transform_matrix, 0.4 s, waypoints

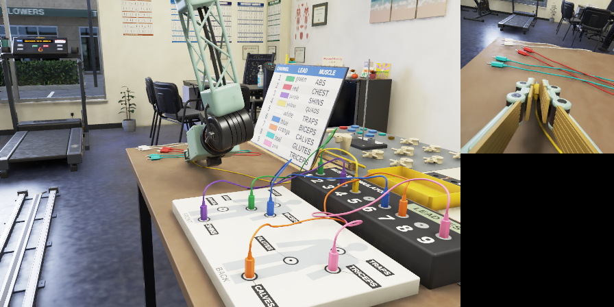R 742 12 804, -3 91 -42, 100 4 0, 12. Base. Camera 454 -1122 1117, 33 91 -25, 94 -34 0
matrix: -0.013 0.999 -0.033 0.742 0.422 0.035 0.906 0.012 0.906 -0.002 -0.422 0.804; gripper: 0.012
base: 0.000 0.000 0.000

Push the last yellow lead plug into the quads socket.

matrix: -0.018 0.999 -0.034 0.741 0.423 0.039 0.905 0.006 0.906 0.002 -0.423 0.828; gripper: 0.000
